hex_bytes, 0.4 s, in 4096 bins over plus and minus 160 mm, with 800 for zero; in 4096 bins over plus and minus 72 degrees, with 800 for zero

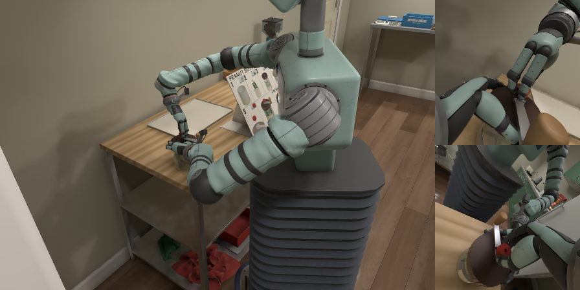R -159 632 1106, 0 100 1, 40 1 -92, 19, tips 13 24 104, 20 56 105, 5 56 105. L -160 675 1099, 7 37 93, 100 1 -7, 81, tips 12 17 99, 18 -92 102, 4 -91 104. Base. Camera 779, -2 53 85, 100 4 0

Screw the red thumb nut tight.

8067ED7FF810807D90F1E7F97C782280582680880382480F800800800800800800000800800800800800800800800800800800800
